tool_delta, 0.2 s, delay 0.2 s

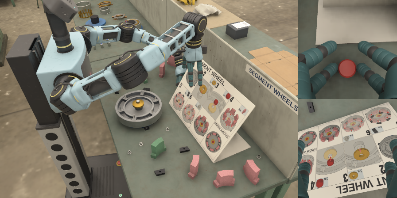R 134 618 859, 0 100 0, -10 0 99, 112, tips 19 -66 131, 19 66 131, -19 66 131, -19 -66 131. L 156 890 1102, 23 71 -67, -94 0 -34, 27, tips 19 22 131, 19 -22 131, -19 -22 131, -19 22 131. Base. Camera 919, -5 65 76, 100 7 0

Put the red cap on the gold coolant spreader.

R500500500 L500500500500500500487t500494500i500508499m500504499r500496499 B500500500
